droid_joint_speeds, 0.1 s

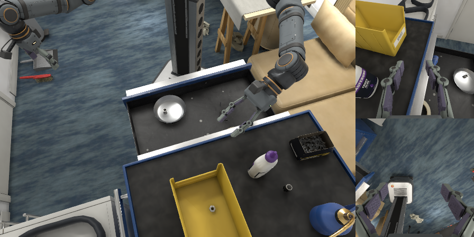R joints 57 0 59 0 -116 0, 642 -215 1030, 0 0 -100, 0 -100 0, 106. L joints 7 72 74 115 -54 123, 587 525 1070, 74 -39 -56, -46 -89 1, 48. Torso joints 763. Camera 911 560 1693, -39 -26 -88, -48 88 -5

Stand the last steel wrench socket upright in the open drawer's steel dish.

[0.00, 0.00, 0.00, 0.00, 0.00, 0.00, 0.00, 0.56, 0.03, -0.42, -0.40, -0.33, 0.26, 0.54, 0.000]
